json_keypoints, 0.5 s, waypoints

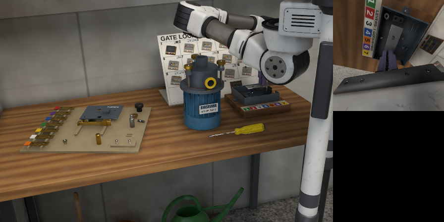R 411 -418 103, 0 0 -100, 96 -28 0, 4. Base. Camera 10 1050 663, 46 -79 -41, -88 -48 -5
{"arm": {"points": [410.7, -418.2, 222.9, 399.6, -414.8, 102.8, 422.8, -421.7, 102.9]}, "base": [0.0, 0.0, 0.000]}

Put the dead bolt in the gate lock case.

{"arm": {"points": [412.1, -419.1, 210.6, 402.8, -416.3, 90.6, 422.4, -421.9, 90.7]}}
